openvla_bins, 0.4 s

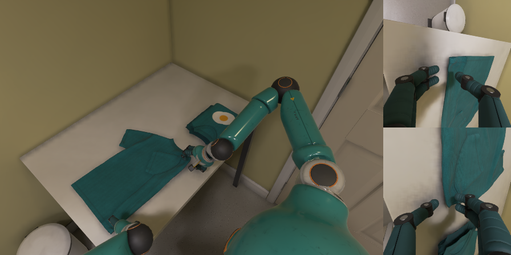R -4 136 983, -43 28 86, -64 -77 -7, 30, tips 0 -25 146, 12 22 147, -12 23 147. L -235 339 799, -44 27 85, -63 -77 -9, 30, tips 0 24 146, 12 -23 147, -12 -23 146. Base. Camera 1646, 1 -66 -75

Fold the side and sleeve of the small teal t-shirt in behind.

121 103 109 101 153 105 74 128 126 128 128 130 128 128 130 128 122 104 108 99 152 106 73 128 130 128 128 126 128 128 127 128 128 128 128
